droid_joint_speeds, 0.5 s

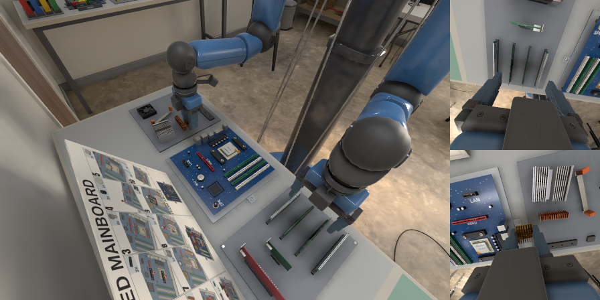R joints -5 2 101 0 -103 5, 445 -186 74, 0 -1 -100, 0 -100 1, 33. L joints 8 -3 116 0 -113 -8, 399 262 126, 0 0 -100, 0 -100 0, 94. Torso joints 786. Base. Camera 675 271 556, -40 -47 -78, -78 62 3

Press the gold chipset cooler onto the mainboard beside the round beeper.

[-0.50, 0.31, -0.38, 0.00, 0.07, 0.50, 1.00, 0.00, 0.00, 0.00, 0.00, 0.00, 0.00, 0.00, 0.000, 0.000, 0.000, 0.000]
